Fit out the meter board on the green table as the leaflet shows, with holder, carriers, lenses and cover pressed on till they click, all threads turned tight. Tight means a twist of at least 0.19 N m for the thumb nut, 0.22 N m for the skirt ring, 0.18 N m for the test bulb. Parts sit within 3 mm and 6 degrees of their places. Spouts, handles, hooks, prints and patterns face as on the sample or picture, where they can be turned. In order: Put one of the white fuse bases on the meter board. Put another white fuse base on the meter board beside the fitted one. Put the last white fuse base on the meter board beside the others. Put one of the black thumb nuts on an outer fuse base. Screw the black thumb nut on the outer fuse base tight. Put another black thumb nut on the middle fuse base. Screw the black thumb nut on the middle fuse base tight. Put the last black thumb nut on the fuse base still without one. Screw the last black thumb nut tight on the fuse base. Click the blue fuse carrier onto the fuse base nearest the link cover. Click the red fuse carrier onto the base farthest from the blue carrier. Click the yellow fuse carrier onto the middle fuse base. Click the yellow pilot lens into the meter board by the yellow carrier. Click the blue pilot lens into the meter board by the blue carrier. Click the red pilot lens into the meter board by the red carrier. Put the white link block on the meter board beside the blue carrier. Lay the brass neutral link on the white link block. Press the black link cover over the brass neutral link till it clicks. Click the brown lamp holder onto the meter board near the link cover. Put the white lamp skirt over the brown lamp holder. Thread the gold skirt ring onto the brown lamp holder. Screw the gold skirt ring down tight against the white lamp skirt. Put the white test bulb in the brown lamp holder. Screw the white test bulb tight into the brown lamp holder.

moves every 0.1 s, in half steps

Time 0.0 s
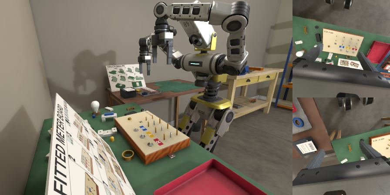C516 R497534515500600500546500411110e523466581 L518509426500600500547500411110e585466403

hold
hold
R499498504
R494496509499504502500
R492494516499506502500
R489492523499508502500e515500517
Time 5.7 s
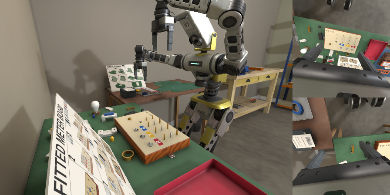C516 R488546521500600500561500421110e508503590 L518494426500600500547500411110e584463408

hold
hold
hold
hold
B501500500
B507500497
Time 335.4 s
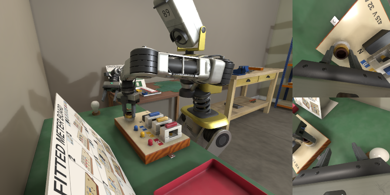C516 R441566458487569429402500519066e491511552 L476579429500600500584500446045e498505363

L500500500500598500500
L500502500500604500500
L500502500500608500500
L500502500501610498500
L500504500501606498500
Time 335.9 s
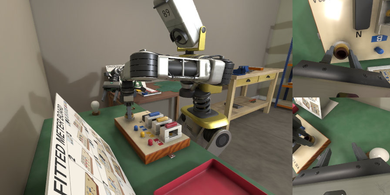C516 R441566458487569429402500519066e491511552 L476579429500600500506500400045e498508363

L500504500500600500500e499502502
L500506500500586500500
L500506500500568500500
L500506500498542499500
hold
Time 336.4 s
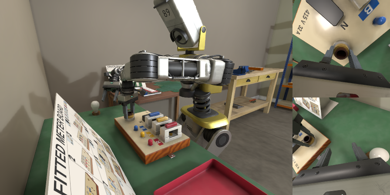C516 R441566458487569429402500519066e491511552 L476579429500600500444500417045e498508363

hold
hold
L500504500500504500510
L500502500
hold
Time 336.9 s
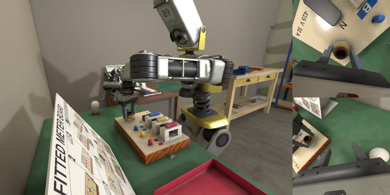C516 R441566458487569429402500519066e491511552 L475579429500600500442500418055e498508362

hold
hold
hold
R499486502507496499500 L500484500
R501470503513492498500 L500462500
R497450505523488496500 L502436496500498500500
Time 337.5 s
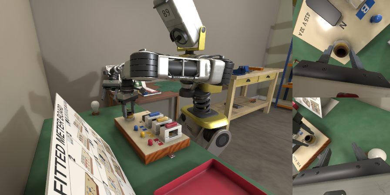C516 R441563458489572432401500516066e491509552 L475575429500600500442500419055e498506362

R492440510530484496500 L508420490500494500500
R476436514533482498500e470450463 L514412475500492500500
R464442519533482498500 L523412458500492500500
R450458525533482498500 L534420443498490499500
R438476530532482500500 L538430434498490499500
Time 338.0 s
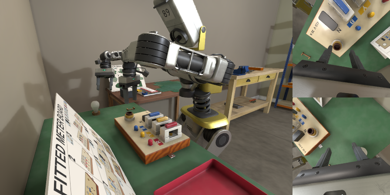C516 R434549463500589454400501500066e482498541 L481553421500600500447500415055e505495353

R430494532533482502500 L542440427501490498500e556468432
R431510530535482503500 L544444424501490498500
R436532529535482503500 L547448423500492500500
R446550527534484505500 L547450423498492499500
R462566523533484507500 L547454423499492497500
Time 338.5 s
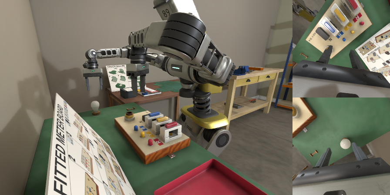C516 R417553471504599484401501484066e472495524 L492538401500600500455500411055e521490335

R478570515530484508500e481508460 L542458427499492497500e570494447
R491562509520488504500 L532468447500494500500
R495544504510494503500 L521480466500496500500
R498526504504498502500 L509492484
R500510500 L503498495
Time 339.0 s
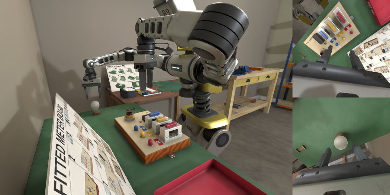C516 R414566473501600500403501475066e469498517 L500531389500600500459500409055e534489326

L500500500
hold
hold
R501510498
R503520499
R502536501501500503500
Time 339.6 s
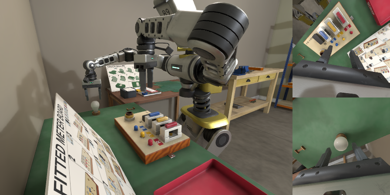C516 R414569473501600500403501475066e468499517 L500531389500600500459500409055e533489326

R502544501
R503546499
R500540500
R500530500
R500520500
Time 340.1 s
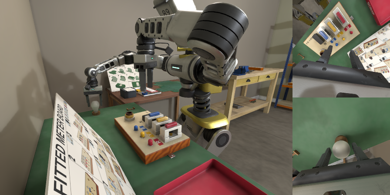C516 R414579473500600500403500475066e468504517 L500531389500600500459500409055e533489326

R500510500
hold
hold
R500498500500500500482
hold
R500500500
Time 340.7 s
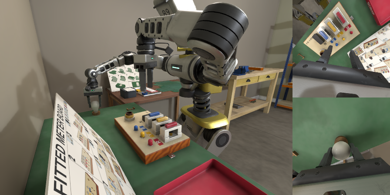C516 R414580473500600500403500475052e467504517 L500531389500600500459500409055e533489326

hold
hold
R500500500500500500495
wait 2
R500480500
R503456499500498500500
R512432491500490500500
R528420479500480500500e512456507
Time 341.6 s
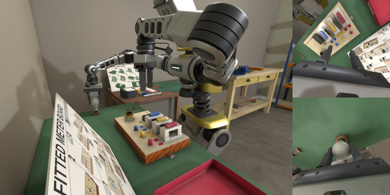C516 R415572472499600500404499473051e469501518 L500531389500600500459500409055e533489326

R554426461500470500500e514454508
R575442448501464498500e516460509
R586456440501462498500
R589462437500462500500
R590468436500464500500
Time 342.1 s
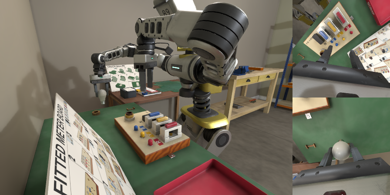C516 R434557459499600500417499444051e472491519 L500531389500600500459500409055e533489326

R590470436499464497500
R591474434499462497500e500474470
R593478435500462500500e501472464
R594482433500462500500e499476456
R593488435501464498500e497480448
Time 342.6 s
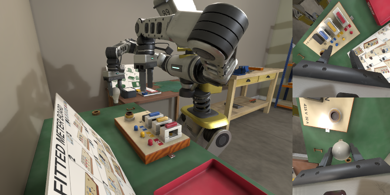C516 R459551441499600500441500419051e472484511 L500531389500600500459500409055e533489326

R590504436501464498500e494486444
R582520442498466499500
R554538461498474499500
R522544485498484499500
R504532497
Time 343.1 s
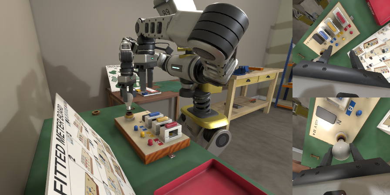C516 R475557429500600500464500407051e470484499 L500531389500600500459500409055e533489326

R500514500
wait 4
R500500500
hold
hold
R500504500502500501500
R500510500
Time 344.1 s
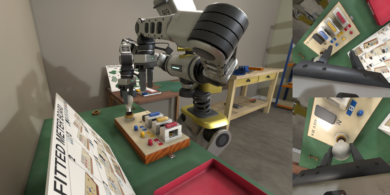C516 R476559429499600500464500407051e469485499 L500531389500600500459500409055e533489326

R500512500502500501500
R502512501
R500510500
R500510500
R500510500
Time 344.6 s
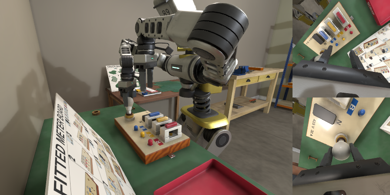C516 R476562429499600501464500407051e469486498 L500531389500600500459500409055e533489326

R500510500
R500508500
R500506500
hold
hold
R500506500500544500500e505490496
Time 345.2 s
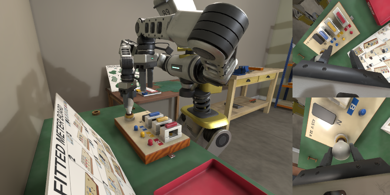C516 R476563429499600501464500407051e469487497 L500531389500600500459500409055e533489326

R500506500500588500500
R500506500500606500500
R500506500499608502500e509478491
R500508500499610502500
R500508500497610501500
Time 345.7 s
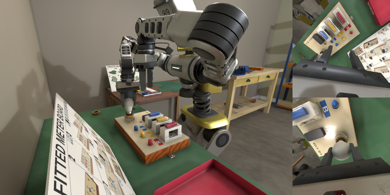C516 R476563429499600501405500469051e471482495 L500531389500600500459500409055e533489326

R500506500497608501500e514474492
R502506501499608502500
R502508501499610502500
R502508501499610502500
R502508501500608500500e520470481
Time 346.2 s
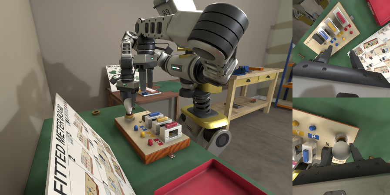C516 R475563429499600500421500562051e474475493 L500531389500600500459500409055e533489326

R502508501500608500500
R504508502500610500500
R504508502500610500500
R504508500500608500500
R504508500500608500500
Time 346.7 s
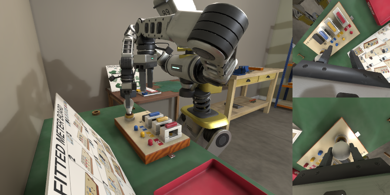C516 R475563429499600500507500600051e481467488 L500531389500600500459500409055e533489326

R503508499500610500500
R503508499498610499500
R503508499497608501500
R503508499499602502500
R503508499499566502500
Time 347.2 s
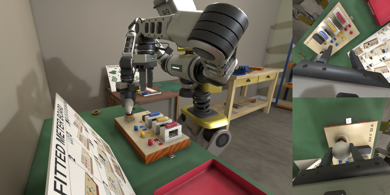C516 R475564430499600500586501551051e489460481 L500531389500600500459500409055e533489326

hold
R501508498500506500500
hold
hold
R501508498500500500510
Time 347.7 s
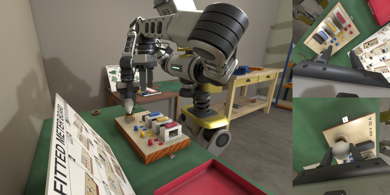C516 R475564430499600501591501541051e490460480 L500531389500600500459500409055e533489326

R501508498500500500508
R501504498499492502500
R501498498500454500500
R500498500500412500500
R499500502501390498500
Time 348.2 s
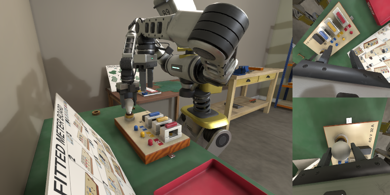C516 R476564429499600500574501568059e487462482 L500531389500600500459500409055e533489326

R500500500501386498500
R498500499500386500500
R500500500500388500500e474528522
R500500500500388500500
R500500500501386498500
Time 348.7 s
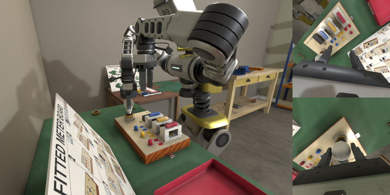C516 R476564429499600500479500598059e478470490 L500531389500600500459500409055e533489326

R500500500503386499500
R500500500502386501500
R500500500500386500500e483526514
R500502500501386498500
R500502500501386498500
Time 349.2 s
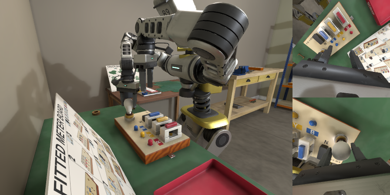C516 R476564429499600500405499531059e473478494 L500531389500600500459500409055e533489326

R500500500500386500500e488524509
R500500500500386500500
R500500500503388499500
R500500500503388499500
R500500500500386500500e492520507
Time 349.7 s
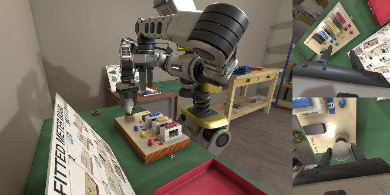C516 R476564429499600501425500434059e469485496 L500531389500600500459500409055e533489326

R500500500500386500500
R500500500503386499500
R500500500503386499500e493518505
R500500500501386498500
R500500500500386500500
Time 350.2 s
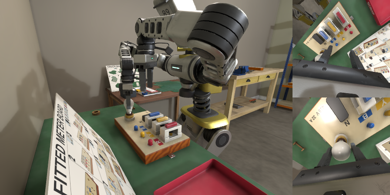C516 R476564429499600501519501402059e467490498 L500531389500600500459500409055e533489326

R500502500500386500500e495516504
R500500500502386501500
R500500500503394499500
R500500500501432498500
R500500500500474500500
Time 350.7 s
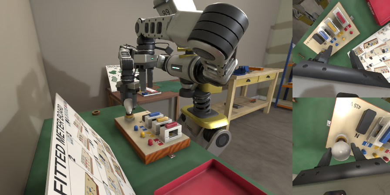C516 R476564429499600500589501454059e466495499 L500531389500600500459500409055e533489326

R500500500
R500500500500500500488
hold
hold
hold
